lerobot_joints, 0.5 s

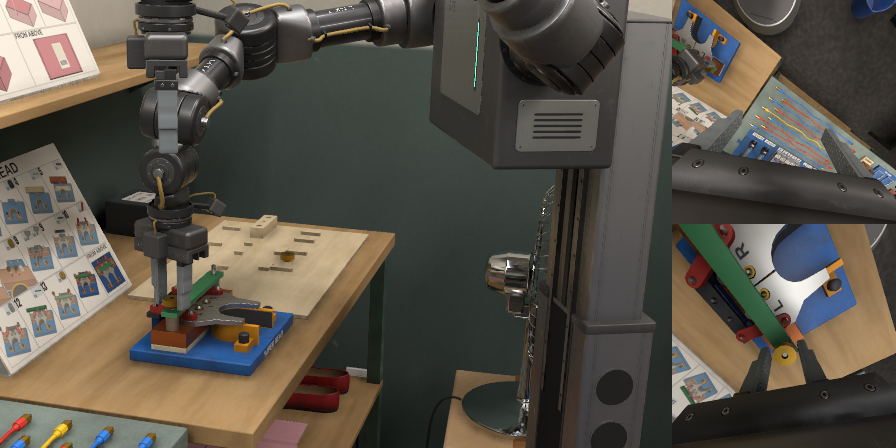R joints 84 -6 -115 60 -66 7 111, 567 -18 104, 0 0 -100, -72 69 0, 37. L joints 128 25 -127 88 -73 35 147, 572 272 422, 0 0 -100, 0 100 0, 110. Torso joints 865. Base. Camera 580 1498 665, -17 -95 -28, -99 16 3
{"right_j1.pos": 84.0, "right_j2.pos": -5.6, "right_j3.pos": -114.6, "right_j4.pos": 59.5, "right_j5.pos": -66.3, "right_j6.pos": 6.7, "right_j7.pos": 111.4, "right_grip.pos": 34, "left_j1.pos": 128.1, "left_j2.pos": 25.1, "left_j3.pos": -127.0, "left_j4.pos": 88.0, "left_j5.pos": -72.7, "left_j6.pos": 34.6, "left_j7.pos": 146.9, "left_grip.pos": 100, "t1.pos": 865.1, "forward.pos": 0.0, "left.pos": 0.0, "turn_left.pos": 0.0}

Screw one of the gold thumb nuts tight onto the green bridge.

{"right_j1.pos": 89.1, "right_j2.pos": -7.9, "right_j3.pos": -127.3, "right_j4.pos": 63.4, "right_j5.pos": -55.6, "right_j6.pos": 15.1, "right_j7.pos": 54.3, "right_grip.pos": 34, "left_j1.pos": 128.0, "left_j2.pos": 25.1, "left_j3.pos": -127.0, "left_j4.pos": 88.0, "left_j5.pos": -72.7, "left_j6.pos": 34.6, "left_j7.pos": 146.9, "left_grip.pos": 100, "t1.pos": 865.4, "forward.pos": 0.0, "left.pos": 0.0, "turn_left.pos": 0.0}
